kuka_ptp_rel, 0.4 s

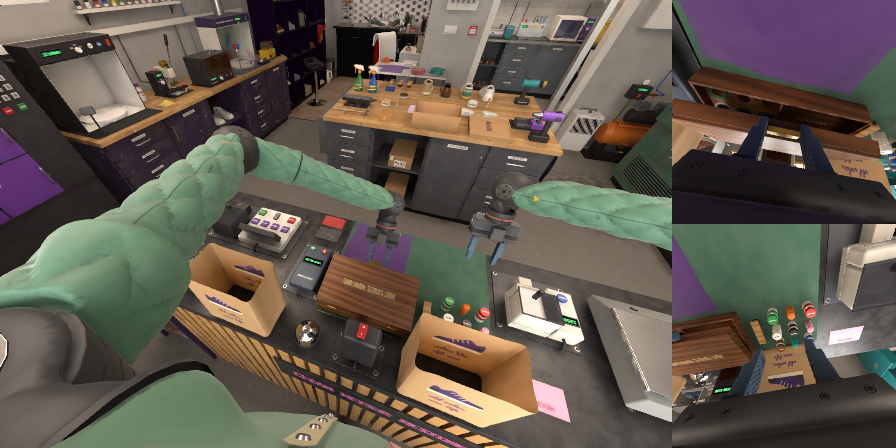R joints 87 47 -104 103 -80 86 53, 695 -235 1115, -35 0 -94, 2 -100 0, 55. L joints 82 25 -114 87 113 -80 54, 680 57 984, -56 2 -83, -3 -100 0, 44. Torso joints 940. Base. Head 19 45. Camera 146 24 1700, 66 23 -71, 32 -95 0

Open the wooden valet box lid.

R: PTP_REL {A1 0.13, A2 0.04, A3 0.06, A4 0.02, A5 0.13, A6 0.15, A7 -0.02}
L: PTP_REL {A1 4.09, A2 2.16, A3 -1.12, A4 7.27, A5 -3.10, A6 3.80, A7 4.84}
L: GRIP(41.0)
SET_torso({t1 -2.4})
